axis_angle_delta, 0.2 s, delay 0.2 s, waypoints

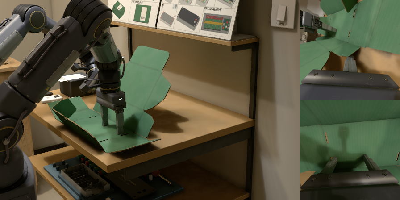R 465 -42 795, 0 0 -100, -1 100 0, 83. L 554 173 811, -16 -73 -66, -16 68 -71, 0. Base. Camera -160 -1176 1287, 54 79 -30, 82 -57 -3

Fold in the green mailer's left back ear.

right position: -0.1 0.0 -1.0; rotation: 0.98 0.19 -0.06 0.5; gripper: 8.4
left position: -3.7 -0.4 1.5; rotation: 0.01 -0.99 0.14 7.3
base: 0.0 0.0 0.0
